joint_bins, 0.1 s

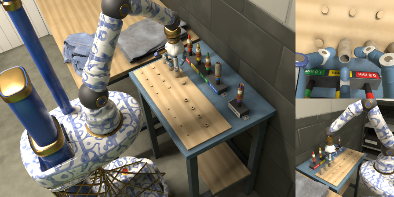R joints -16 28 3 109 -2 44 -45, 476 137 71, 0 0 -100, 43 90 0, 36, tips 0 -26 146, 23 13 147, -22 14 146. Torso joints 498. Base. Camera 1 -877 1101, 19 65 -74, 89 -43 -14

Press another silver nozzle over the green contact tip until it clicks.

127 131 127 129 129 123 127 66 128 128 128 128 128 128 128 128 128 129 128 128 128
